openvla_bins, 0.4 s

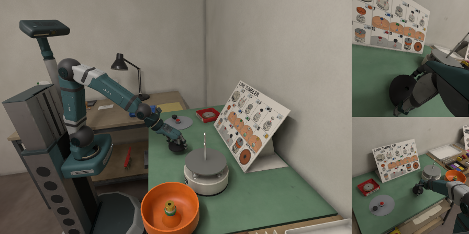R 8 135 934, 25 72 65, 84 18 -52, 58, tips 15 -4 125, 15 94 126, 6 44 63. Camera 575, -8 -89 -44

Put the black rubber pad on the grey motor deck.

135 85 81 129 138 133 115 128 128 128 128 128 128 128 128 128
